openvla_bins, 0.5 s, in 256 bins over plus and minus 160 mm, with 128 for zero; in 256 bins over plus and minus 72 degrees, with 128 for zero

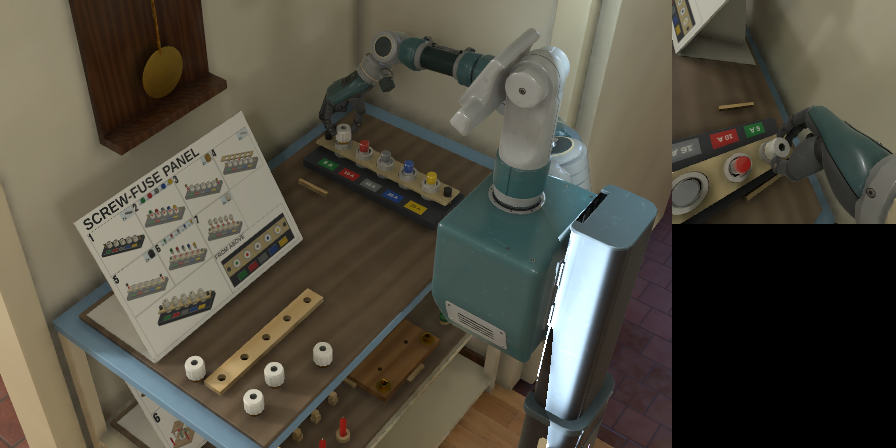R 17 -217 2031, 0 74 67, -100 3 -3, 30, tips 15 24 124, 24 69 126, 6 68 125, -10 40 66, -22 39 59. Base. Camera 1309, 0 -74 -67

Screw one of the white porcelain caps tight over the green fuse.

128 129 128 128 148 146 32 130 142 124 127 120 126 128 121 126 128 128 125 128 128 127 128 128 128
